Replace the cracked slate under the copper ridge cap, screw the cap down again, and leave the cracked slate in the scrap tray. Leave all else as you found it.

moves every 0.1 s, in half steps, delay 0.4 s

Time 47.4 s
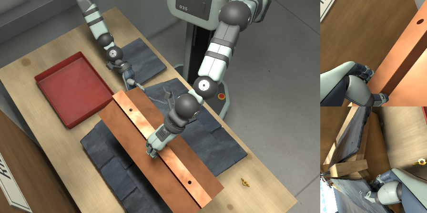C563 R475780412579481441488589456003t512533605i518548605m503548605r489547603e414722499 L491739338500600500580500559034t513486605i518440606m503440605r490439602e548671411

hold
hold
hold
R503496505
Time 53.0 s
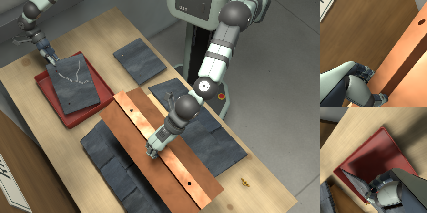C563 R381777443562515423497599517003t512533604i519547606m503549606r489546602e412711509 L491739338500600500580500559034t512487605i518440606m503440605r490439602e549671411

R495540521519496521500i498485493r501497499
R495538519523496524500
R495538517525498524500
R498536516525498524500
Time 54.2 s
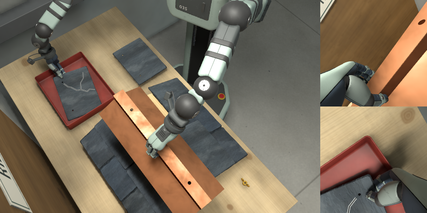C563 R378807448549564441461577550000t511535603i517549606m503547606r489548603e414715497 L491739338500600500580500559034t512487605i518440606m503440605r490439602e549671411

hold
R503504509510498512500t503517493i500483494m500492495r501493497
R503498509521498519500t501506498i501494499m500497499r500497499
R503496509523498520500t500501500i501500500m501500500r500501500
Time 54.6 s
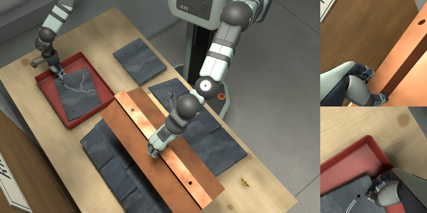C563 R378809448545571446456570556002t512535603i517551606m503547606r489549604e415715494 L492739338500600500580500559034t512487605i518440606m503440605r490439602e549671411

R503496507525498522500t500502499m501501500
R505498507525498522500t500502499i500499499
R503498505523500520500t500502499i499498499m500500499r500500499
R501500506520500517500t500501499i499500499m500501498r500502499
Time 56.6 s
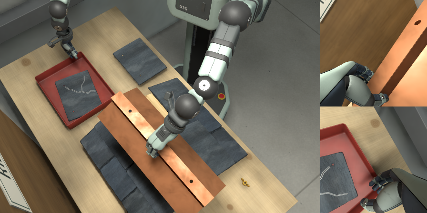C563 R397791468543580459444559558031t513518604i517561605m504561605r489561602e414698519 L491739339500600500580500559034t513487605i516440605m503440605r490440602e549671411

R573518562483494479500e557572576
R570526559486494484500e553534565
R565534552490496488500e546508556
R559538548489498490500e539494547
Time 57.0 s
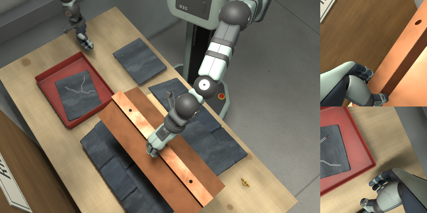C563 R414791480558564450453577543031t512518604i517561605m504561605r489561602e420720547 L491739339500600500580500559034t513487605i516440605m503440605r490440603e549671411

R556538545489498490500e534486540
R540526532
R516510515498498498500 Lt499470491i501517495r500504499
R504500503
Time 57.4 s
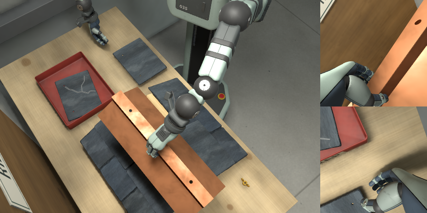C563 R429798492566552446460586533031t512518604i517561605m504561605r489561602e433730563 L491739339500600500580500559034t513487605i516440605m503440605r490440603e549671411

hold
hold
hold
hold
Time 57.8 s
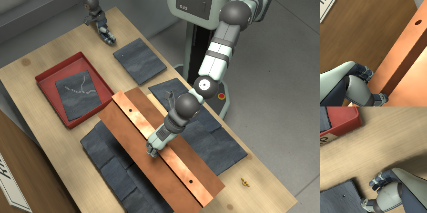C563 R436802497569547445463588529031t512518604i517561605m504561605r489561602e439729569 L491739339500600500580500559034t513487605i517440606m503440605r490440602e549671411

hold
hold
R502500500
hold
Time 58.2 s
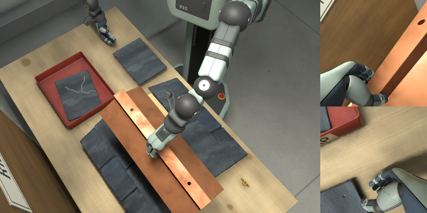C563 R435802497569547445463588529031t512518604i517561605m504561605r489561602e438729569 L491739339500600500580500559034t511487605i517440606m503439605r490439602e549671411

R502500502 Lt502470492
hold
hold
R516514488t500503500i500497500m500497500r500497500
R529530472t500501500i500499500m500499500r500495500
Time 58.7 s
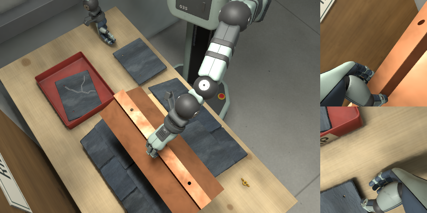C563 R435803497569547445464588529031t512518604i517561605m504561605r489561602e438729568 L491739338500600500580500559034t511487605i517440606m503439605r490439602e549671411

R529528472t501508498i500496499m500498499
R524520477500502502500t500501500i500498500m500498500r500499500
R523510479t500501500m500499500r500499500
R525502480t500508498i500495499m500498499
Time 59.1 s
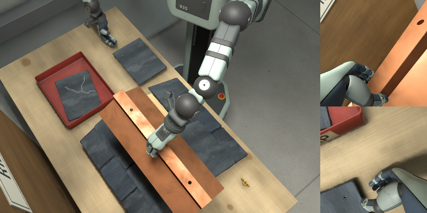C563 R437805495569547445463588529028t513519604i517559605m504560605r489560602e437729568 L491739339500600500580500559034t512487605i517440606m503440605r490439602e549671411

R523500483t502520494i500489497m500496499
R518500487t503526490i500485495m500494498
R512498490t502518493i500489497
R509498495t498484505i500506502m500504502
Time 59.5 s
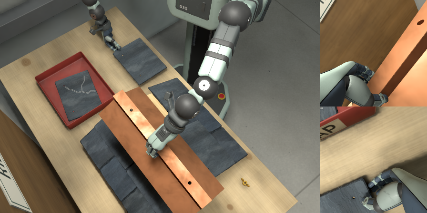C563 R442809489568547445463588530022t513522604i517557605m504556605r489557602e434729564 L491739339500600500580500559034t512487605i517440606m503440605r490439602e549671411

Rt498480506i500507502
R506498501t498478505i500508502m500505502
Rt500493501i500503500
Rt500501500i500499500
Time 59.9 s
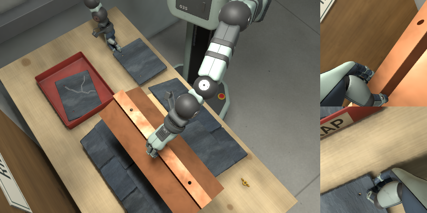C563 R445809486568548445463588530000t514538600i518550604m504552603r489556602e431729561 L491739339500600500580500559034t512487605i517440606m503440605r490439602e549671411

Rt501507500i500496500m500499501r500498500
Rt500508500i500495500m500496500r500495500
Rt500507500i500494500m500495500r500495500 Lt502470491
Rt500507500i500493500m500494500r500495500
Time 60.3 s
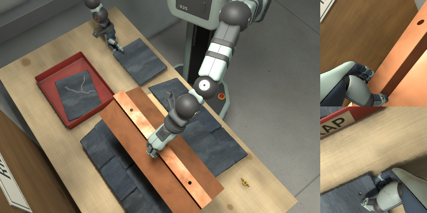C563 R445809486568548445463588530025t512519605i518557605m504555605r489556602e431729561 L491739339500600500580500559034t512487605i517440606m503440605r490439602e549671411

Rt500506500i500493500m500495500r500495500
Rt500506500i500491499m500494500r500499500
Rt500507499m500499499
Rt500506497i499491497m500498498r500498499
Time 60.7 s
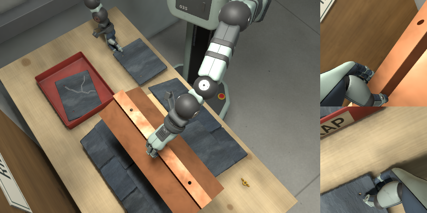C563 R445810486568547445463588530013t513527605i518553606m504551605r489552602e431729561 L491739339500600500580500559034t512487605i517440606m503440605r490439602e549671411

Rt502516493i499486495m500495497r500496499
Rt503525487i498480491m500491496r501495498
Rt504526487i498479491m501491496r501495498
Rt503525487r501494498
Ri499482492r500495498
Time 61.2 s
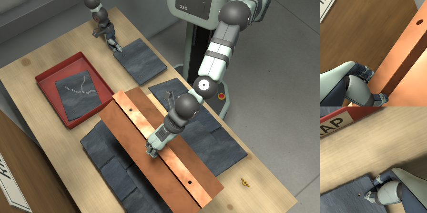C563 R445810486568548445463588530005t513532605i518551607m503548605r489550602e431729561 L491739339500600500580500559034t512487605i517440606m503440605r490439602e549671411

Rm500491496
hold
hold
Re487484490
Re480474483
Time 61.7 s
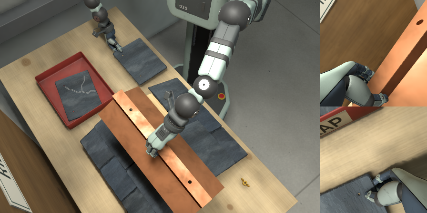C563 R445810486568547444464588530001t513534604i518548606m504547605r490549602e431729562 L491739339500600500580500559034t512487605i517440606m503440605r490439602e549671411

Re480472483
Re481474481
Re482474483
Re484478483
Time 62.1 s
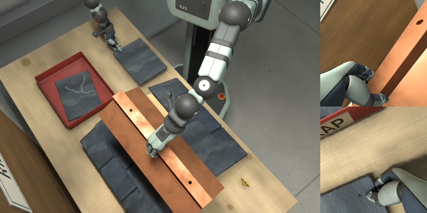C563 R445810486569547444463588529000t511534604i514547605m504547605r489549602e431728561 L491739339500600500580500559034t513487605i517440606m503440605r490439602e549671411

R506496499498498500500e486484484
R506494499491498491500e493490493
R506488499485500481500
R506484499481500477500
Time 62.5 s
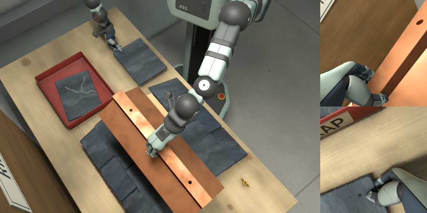C563 R445810486569547444463588529000t511534604i514547605m504547605r489549602e428722559 L491739339500600500580500559034t512487605i517440606m503440605r490439602e549671411

R507482497480498475500t505523489m500491495r501495498
R507482495478498474500
R504486499480500475500
R502486502480500475500t505525488
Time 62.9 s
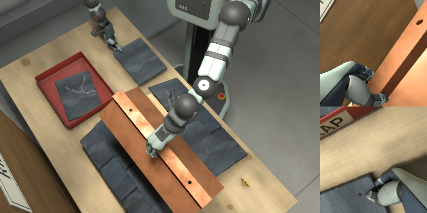C563 R445809486572539442470592524000t511535603i514547605m504547606r489549602e428720559 L491739339500600500580500559034t512487605i517440606m503440605r490439602e549671411

R502486502480500475500
R504486503480500475500
R504486501480500475500
R503478496480500475500t504526487m501493497r500499500
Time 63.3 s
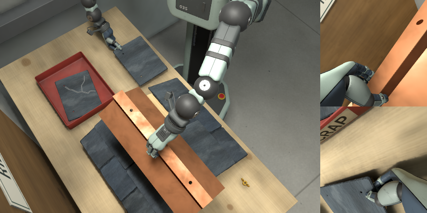C563 R446805485577515438488599509000t512534604i514546605m503546605r489547601e427721559 L491739338500600500580500559034t512487605i517440606m503440605r490439602e549671411

R503466492479500477500
R502446484483500479500
R502424474487500482500m501490495
R501408468487502482500
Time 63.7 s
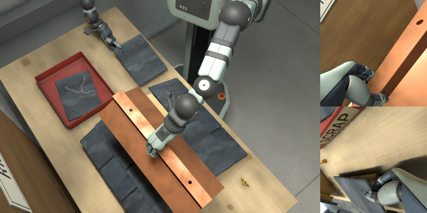C563 R446802485578490438508599493000t512533604i514546605m503546604r490545601e425721555 L491739339500600500580500559034t512487605i517440606m503440605r490439602e549671411

R500404464486502484500
R505410456484500483500
R512422451486500484500
R526446439489502490500
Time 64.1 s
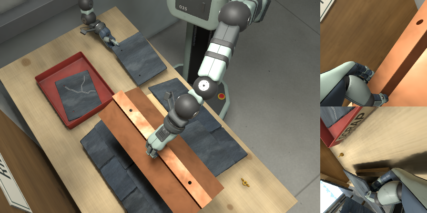C563 R445791481575472440522596482002t513534604i514547605m503549605r490546601e425721555 L491739338500600500580500559034t512487605i517440606m503440605r490439602e549671411

R540468427490502498500t502526486i502482492m500488494
R549484419491500503500
R554490415493502503500t501526487i501484494m501489495
R554492415493502503500i497490496r500499500
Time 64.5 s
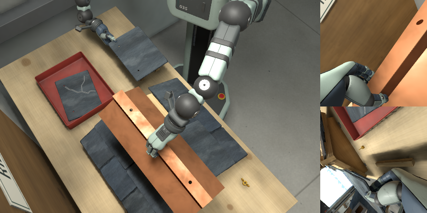C563 R445772471571459442531591474002t513534604i514547605m503549605r490546601e428722559 L491739339500600500580500559034t512487605i517440606m503440605r490439602e549671411

R556492415493502503500i497491497
R559492416494502501500i497489496e472492378
R559492416492502501500i498486494m501487494
R553494421491502503500
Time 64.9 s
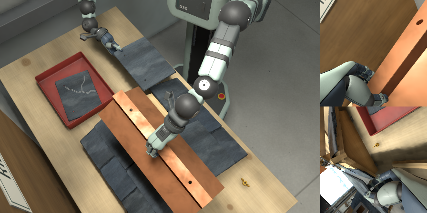C563 R454769453572458444529591469003t514532604i521546605m502549605r489546602e419718545 L491739339500600500580500559034t512487605i517440606m503440605r490439602e549671411

R548498426493502503500i499484493m500486493r500497499
R538504437493502503500
R528508448i498487495
R523510453496502501500i497488496m502488495
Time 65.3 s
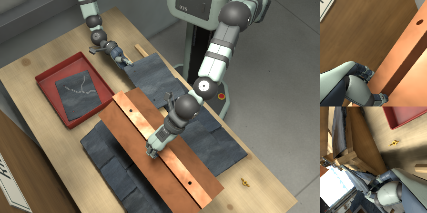C563 R466768433573459445526591466004t512534604i518549606m504550606r489547602e412714519 L491739338500600500580500559034t512487605i517440606m503440605r490439602e549671411

R522510461
R514504476496500499500i497486494
hold
Rm501486493
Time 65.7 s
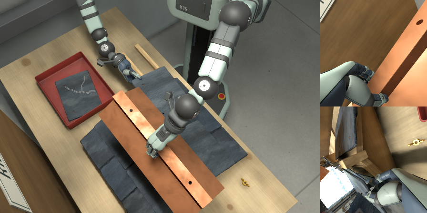C563 R473770419574460446522590463003t513533604i521548606m501549605r489547602e413716502 L491739338500600500580500559034t512487605i517440606m503440605r490439602e549671411

hold
Lt502470491i500517495r499504499
hold
R504496503
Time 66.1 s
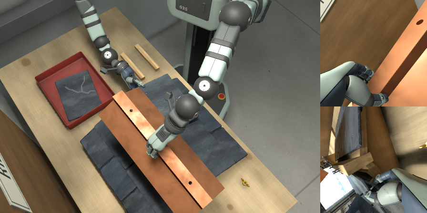C563 R476772412575461446520591463003t514534604i520549606m503550606r489547602e415718495 L491739338500600500580500559034t512487605i517440606m503440605r490439602e549671411

R505504507494502497500
R504510511494502499500
R502512510499504504500
R499508504503506507500
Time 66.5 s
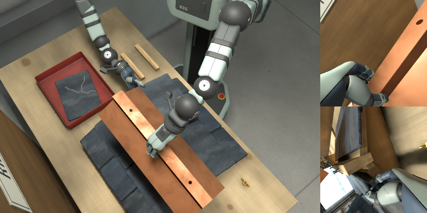C563 R476772412575461446520591463003t513533604i520549606m503550606r489546602e415718495 L491739338500600500580500559034t513487605i518440606m503440605r489440602e549671411

R498508500503506509500
R498508500501506508500
R498508500497504508500
R498508500496502510500
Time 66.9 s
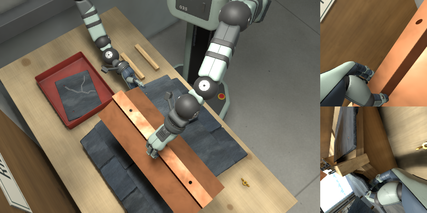C563 R476775413575464444516591462003t513534604i520548606m503549606r489547602e415719495 L491739338500600500580500559034t513487605i518440606m503440605r489440602e549671411

R500506500497502506500
hold
hold
hold
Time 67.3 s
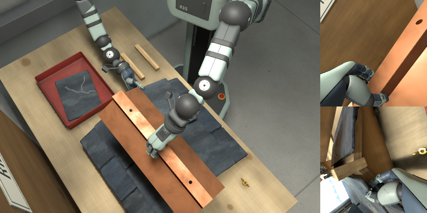C563 R475778413575470442508592462002t512534604i520547605m503549605r489547602e415718495 L491739338500600500580500559034t513487605i518440606m503440605r489440602e549671411

hold
hold
R503498507
R505500507498502500500r501496498 Lt500470491
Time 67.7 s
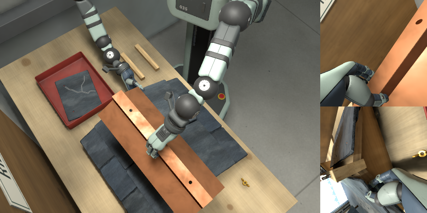C563 R475779412576471442505592461002t512534604i520547605m503548605r489547602e415719494 L491739338500600500580500559034t513487605i518440606m503440605r489440602e549671411

R505502507498502502500
R505504507498500502500
R505504505498498502500
R503500505498498502500
R503500505498496502500
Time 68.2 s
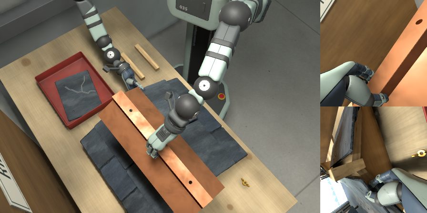C563 R475779413576471441505592461001t512534604i519546605m503548605r489548602e415719494 L491739338500600500580500559034t513487605i518440606m503440605r489440602e549671411

R503500505499494504500i498490496r501496499
R506496503501494504500
R506494503502492502500
R504494503500492502500
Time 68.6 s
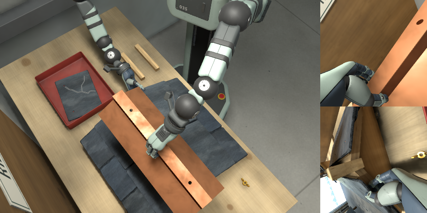C563 R475780413577472443503591459002t512533604i519546605m503548605r489548602e415719494 L491739338500600500580500559034t513487605i518440606m503440605r489440602e549671411

R504496503500494502500
R505498505496502501500
R507498507494508499500t504526487i498490496m501487493r501495498
R507498507496506497500
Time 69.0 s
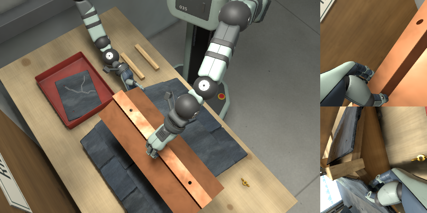C563 R475780413581476447501592460002t512533604i519546605m503549605r489549602e416718493 L491739338500600500580500559034t513487605i518440606m503440605r489440602e549671411

hold
hold
R504496503
hold
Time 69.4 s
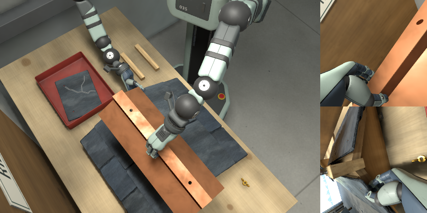C563 R475781413580475445499590457001t512534604i519546605m505548605r490548602e415718493 L491739338500600500580500559034t513487605i518440606m503440605r489440602e549671411

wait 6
Rt504525487
R504498503500500500500t502513495i499495498m499494497r500498499
Rt500499500i500501500m500499500r500501500
Rm500501500
Ri500501500r500501500
Rt500500499i500501500m500502500r500501500
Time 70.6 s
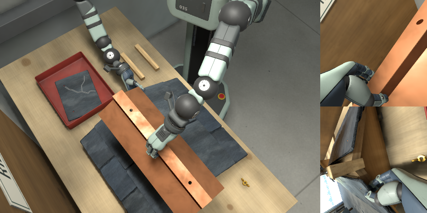C563 R475781413580475445499590457002t513533604i519546605m506548605r490548602e415718493 L491739338500600500580500559034t513487605i518440606m503440605r489440602e549671411

Rt500499500i500501500r500502500
Rt500494500i500506500m501506500r500506500
Rt500490500i500510499m499509500r500508500
Rt500492500i499508500m498507500r500506500
Ri499504500m498503500
Rt500499500m499500500
Rm499499500
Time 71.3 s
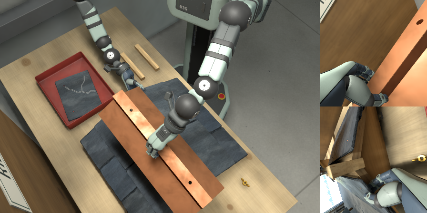C563 R475781413580475445499591457009t513530604i519550605m506551605r490551602e416718493 L491739338500600500580500559034t513487605i518440606m503440605r489440602e549671411

R499496508
R496496514
R486496522 L503502521496500499500
R475496533 L507522548492500499500
R465496545498500502500 L508534566490502496500
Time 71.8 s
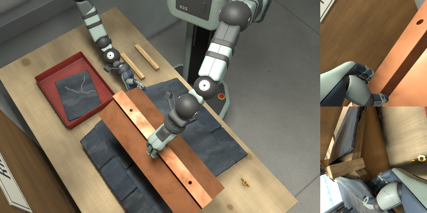C563 R475781413580475445499591458023t513522604i518557605m504557605r490557602e416718493 L491739338500600500580500559034t513487605i518440606m503440605r489440602e549671411

R461496557 L509534570491502495500
R466496549498496510500 L511534562491502495500
R477492533499488522500 L510536550492502497500
R487490518499484530500 L507534533e496502499
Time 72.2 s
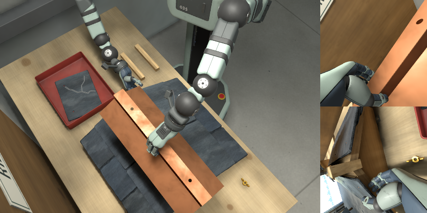C563 R472780417580475445499591458023t513522604i518557605m503557605r490557602e414717498 L492742342500600497580501559034t512487605i518440606m503440605r489439602e547668415

R492490511499484534500 L505530521t500470491m500509497r501504499e504508486
R492490511496484536500 L505528517
R494488515497484534500 L505526519
R492488515497484534500 L502514516
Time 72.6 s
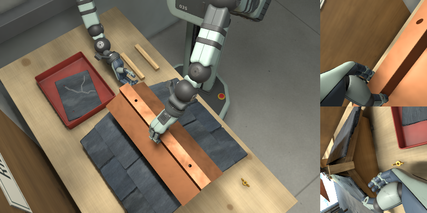C563 R464780427584481449493590456023t513522604i518557605m503557605r490557602e413712507 L493752356503599490581503558034t512487605i518440606m503440605r489439602e541664424

R492490511497484534500 L502502510
R495494507497484534500
R497496506497484534500
R497494504498488524500 L504490501
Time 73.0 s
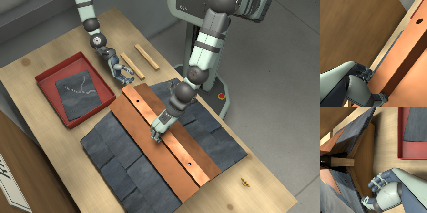C563 R462779430591503460476585453023t513522604i518557605m503557605r490557602e413703509 L494760359503600491581503558034t512487605i518440606m503440605r490439602e541665422

R499496504500494510500
hold
R504498503
hold
